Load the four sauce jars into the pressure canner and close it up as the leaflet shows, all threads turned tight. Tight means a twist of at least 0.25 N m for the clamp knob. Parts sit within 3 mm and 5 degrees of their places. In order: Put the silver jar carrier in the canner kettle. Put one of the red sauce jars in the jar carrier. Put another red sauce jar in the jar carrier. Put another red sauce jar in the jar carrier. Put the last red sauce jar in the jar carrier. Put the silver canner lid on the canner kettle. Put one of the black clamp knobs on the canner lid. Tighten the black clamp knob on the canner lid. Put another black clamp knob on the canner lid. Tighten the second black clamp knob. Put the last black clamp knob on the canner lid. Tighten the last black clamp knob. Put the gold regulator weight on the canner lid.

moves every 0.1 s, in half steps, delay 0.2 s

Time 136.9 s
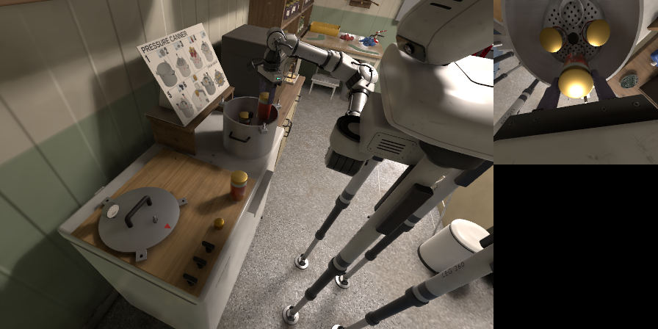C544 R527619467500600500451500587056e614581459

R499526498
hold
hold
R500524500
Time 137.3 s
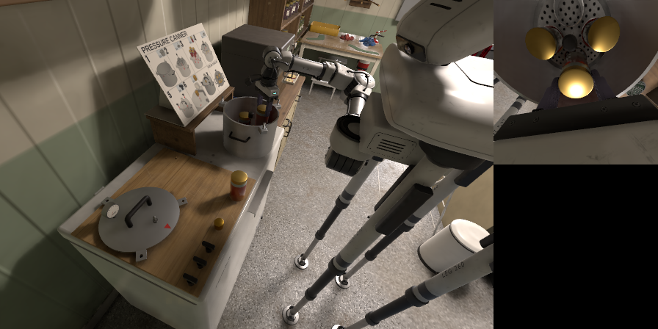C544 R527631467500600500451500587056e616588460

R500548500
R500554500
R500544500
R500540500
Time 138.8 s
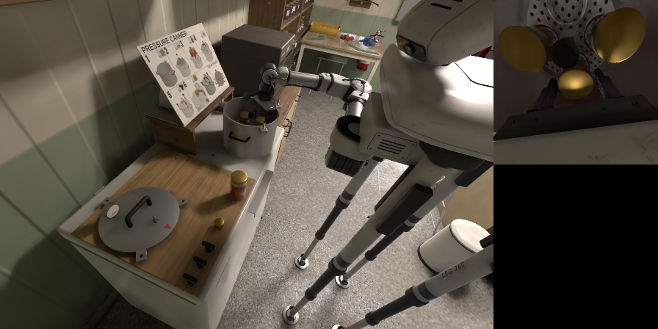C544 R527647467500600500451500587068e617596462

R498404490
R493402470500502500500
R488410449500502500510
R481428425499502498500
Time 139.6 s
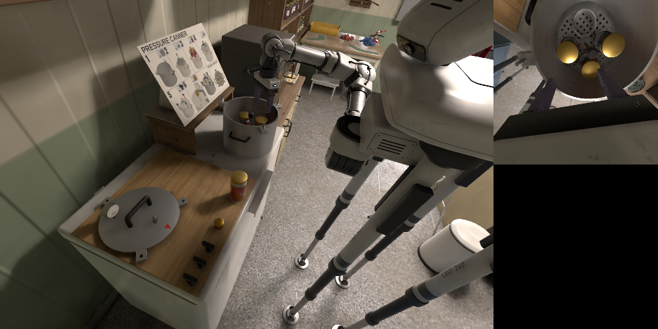C544 R523616453500600500453500588078e611578459

R474496393498504501500e440498512
R473508396498506501500e438494508
R473518398498506501500e437484502
R475532401500506500500e425502508
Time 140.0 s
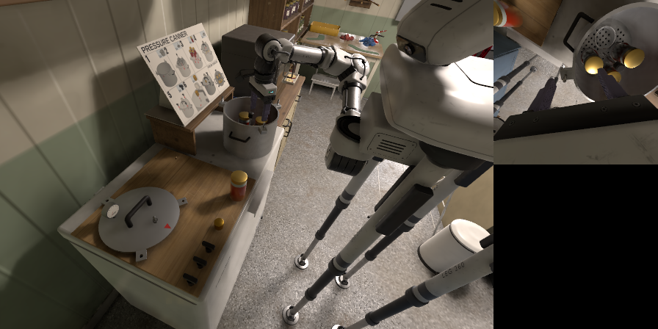C544 R517613431500600501456499590078e601574459

R474542404498508501500e417508507
R472548405498508501500e408516506
R474546404498506501500e403514500
R476544403498506501500e395524495
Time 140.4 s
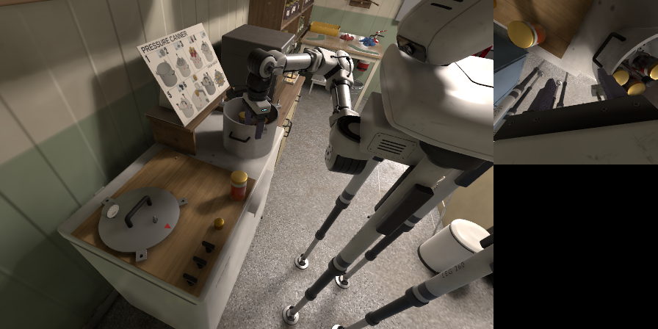C544 R512619410500600500460500592078e586573461

R477544405500506500500e389524487
R476544403500506500500e390514475
R478542409498506501500e394528474
R487526442e431528483
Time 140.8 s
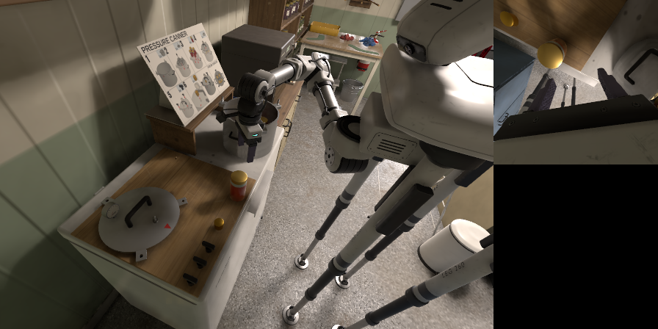C544 R507629391500600500464500593078e564576460

R495510478e472520495
hold
hold
R499524503
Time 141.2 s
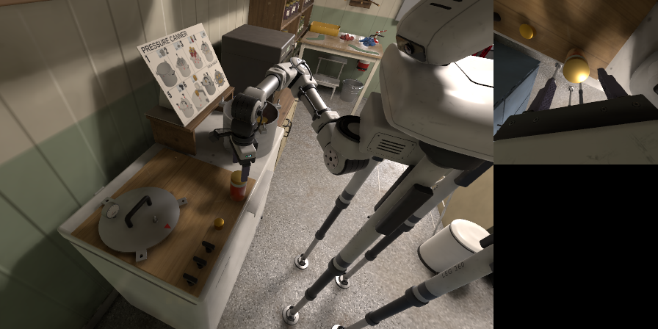C544 R503635378500600500467500594078e549580456

R499548503
R499560503
R500554500
R500534500
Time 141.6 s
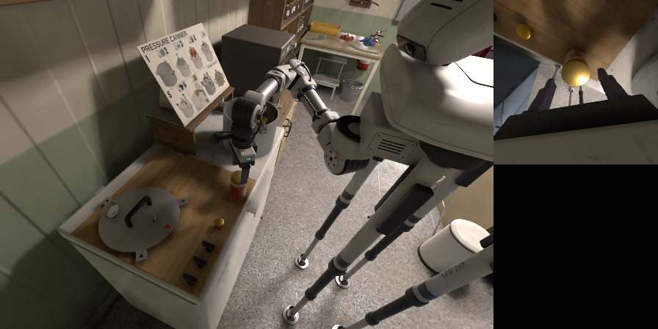C544 R503639378500600500467500594078e548583457

R500514500
hold
R500500500500500500460
R500498500500500500460
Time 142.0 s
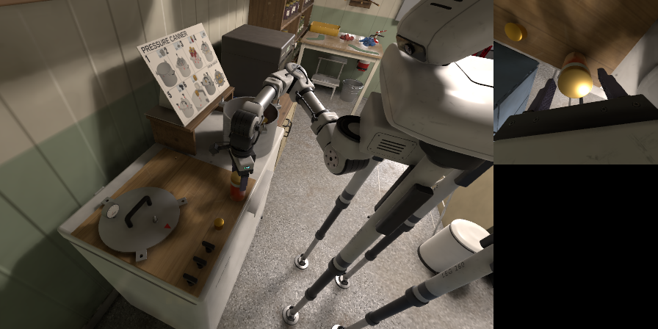C544 R503647378500600500467500594078e548586457

R500498500500500500460
R500500500500500500460
R500500500500500500460
R500500500500500500490
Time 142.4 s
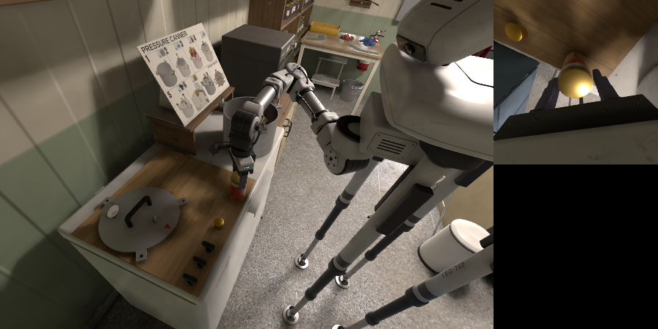C544 R503647378500600500467500594056e548586457

R500500500500500500490
R500500500500500500490
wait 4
R500480500
R500456504
R500430524
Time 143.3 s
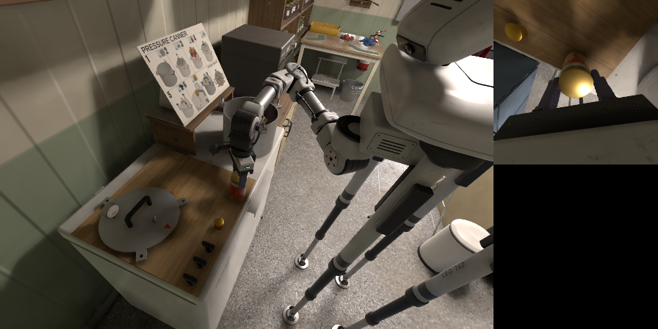C544 R503647378500600500467500594056e548585457

R499416547
R499416566
R498424578
R500426581
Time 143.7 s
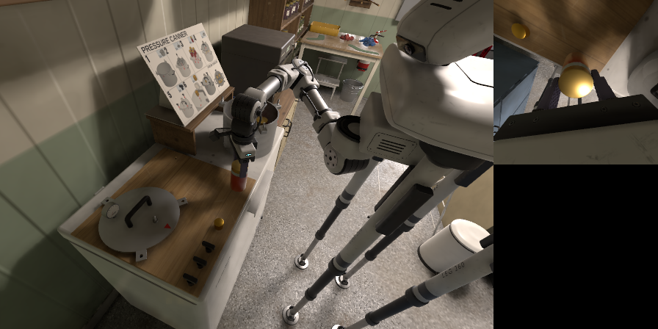C544 R503634383500600500467500594056e553581458

R500426581
R501424581
R501424581e551476501
R501426581e555462495
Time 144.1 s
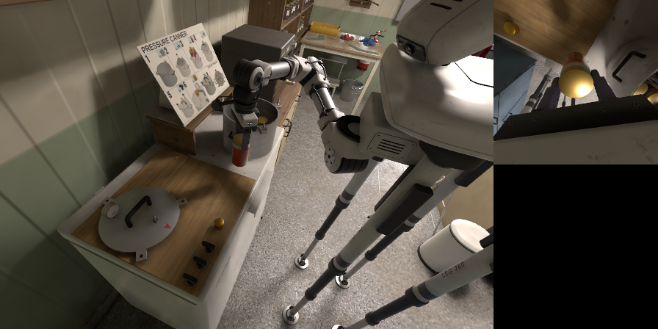C544 R503619399500600500467500594056e566580462

R501428581e548468494
R499434586
R497442591e532480494
R494458599e535474491
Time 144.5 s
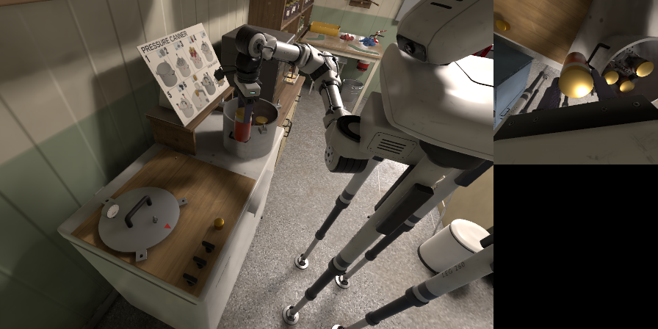C544 R504604416500600500467500594056e576575461

R492476603e526486495
R487502602
R484530595
R487562578e519518509
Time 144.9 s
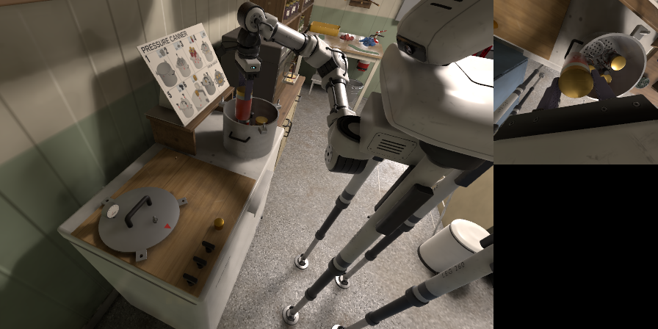C544 R503595436500600500467500594056e583571460

R491586557e526520508
R494600536e521534512
R496606520
R498608510
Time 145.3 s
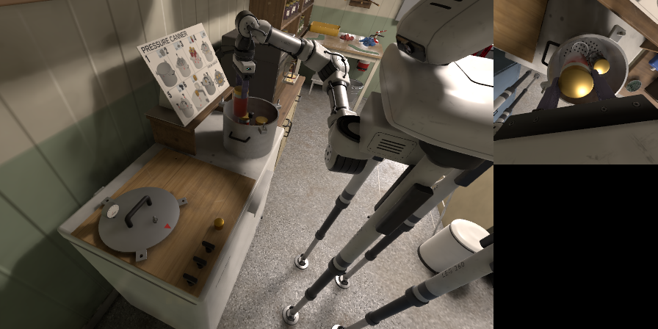C544 R501606453500600500467500594056e586576462

R500600504
R500562500
R499522498
hold
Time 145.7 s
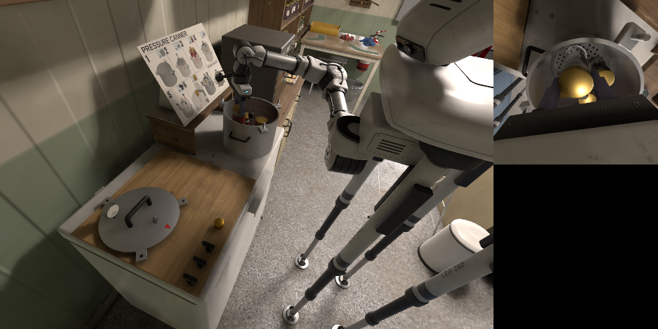C544 R500628456500600500467500594056e589586465

hold
hold
R500520500
R501544502
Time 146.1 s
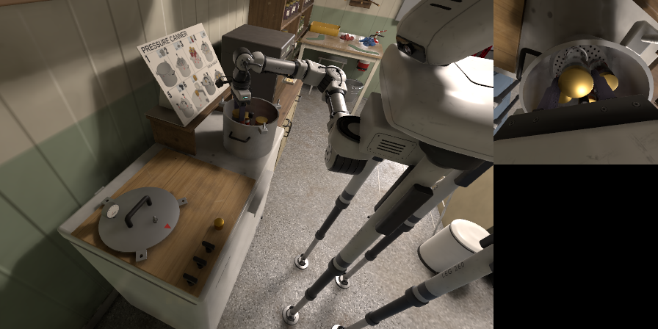C544 R500632456500600500467500594056e589588466

R501552502
R501544502
R500538500
R502538499500500500512
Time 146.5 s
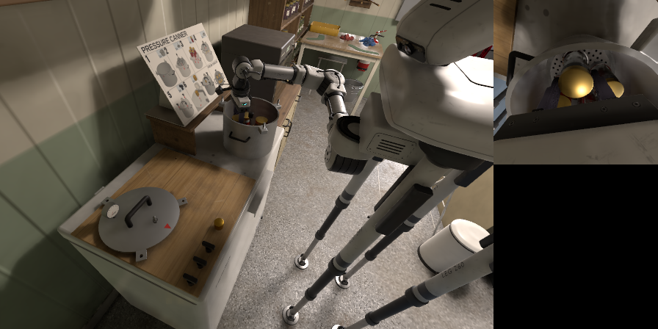C544 R500640456500600500467500594056e589591467

R502524499
hold
hold
hold
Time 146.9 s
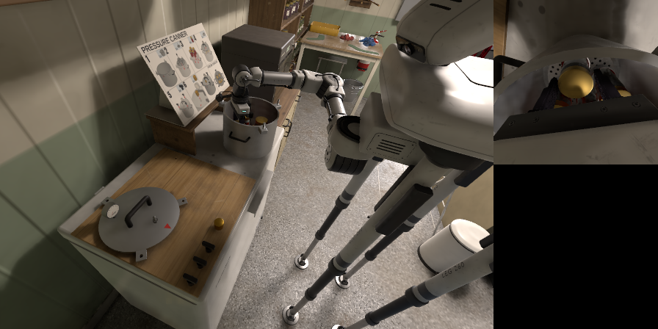C544 R500646456500600500467500594068e590595467

hold
R500476500
R499448498
R498416495
R492398486501498502500
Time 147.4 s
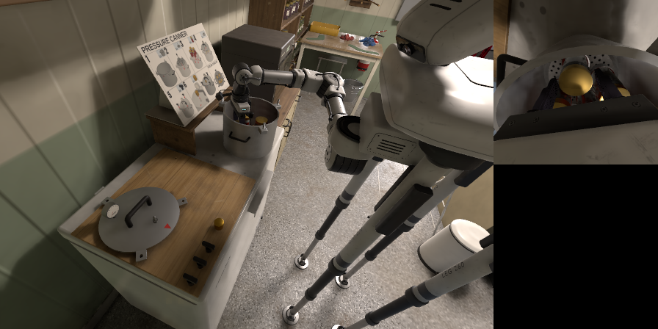C544 R500643456500600500467500594068e590594467

R480400465502494505500
R464418440503490507472
R452452419504488509500
R442480406506486513500
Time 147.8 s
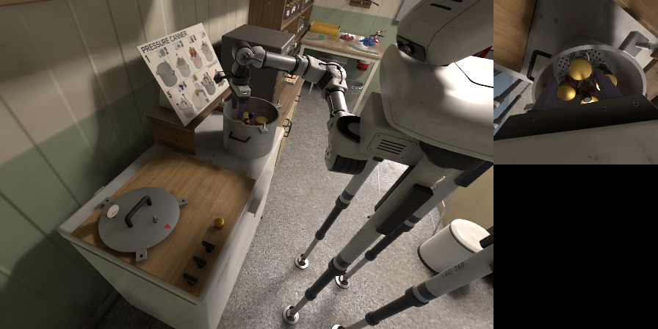C544 R497624451497600501464498593068e587585465

R439502400506484513500
R439512400507482515500
R439520400508482514500
R439522400509482516500
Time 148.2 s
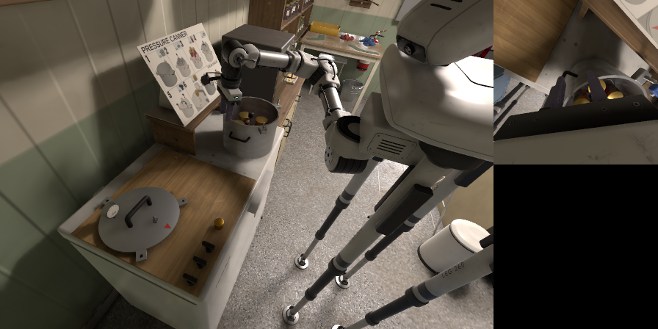C544 R485620432489599505455491589040e576579463

R439524400509480516500
R440526402510478517500e423500476
R440526402513476518500e421500470
R442526401515474519500e413516469
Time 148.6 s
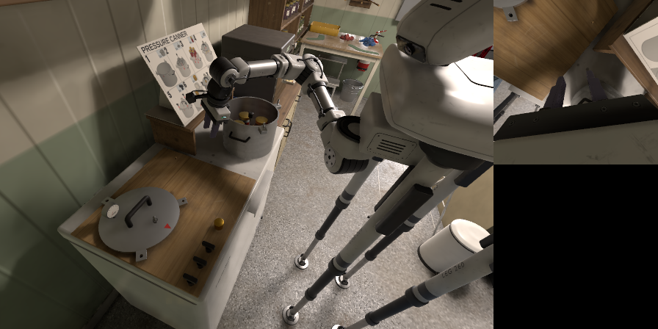C544 R473625411478597509445480581040e561577459

R440528402518474520500e407528463
R440530402518474520500e409520455
R441532404520476520500e415504444
R441530404520476520500
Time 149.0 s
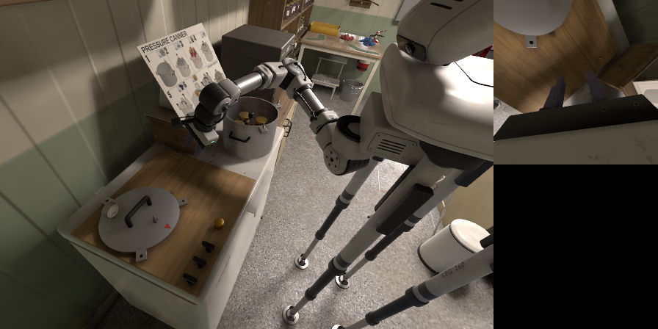C544 R460630391463592515435463567040e542580453

R441532404519478518500
R440532406521480517500
R438534407521480517500
R437534405520480515500
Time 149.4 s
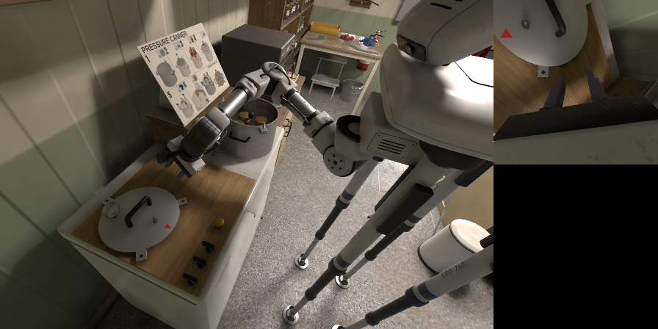C544 R448637371449584520431446549040e525580440

R438536407519482513500
R441532415519486513500
R463522447513490509500
R485508481
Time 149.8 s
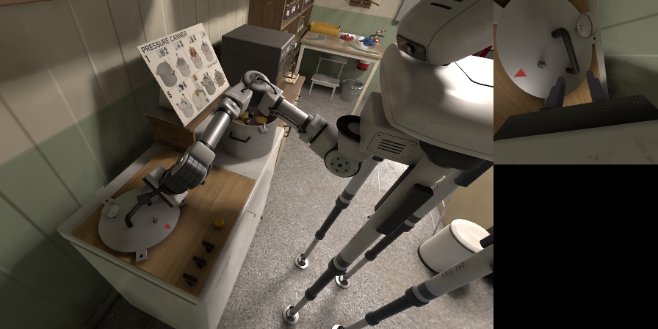C544 R435645352438575524432434531040e509582421

hold
hold
hold
hold
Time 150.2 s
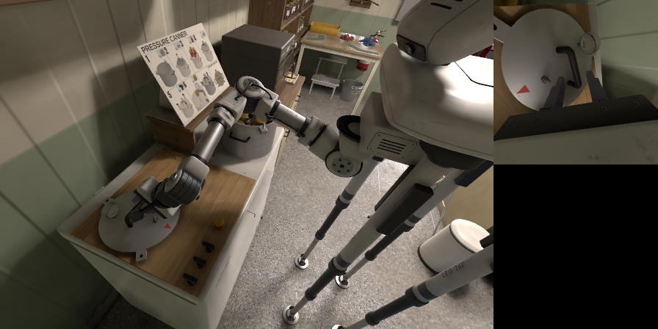C544 R432646347435572525433431526040e505584413

R484518509
R469538514
R459550516
R463544515
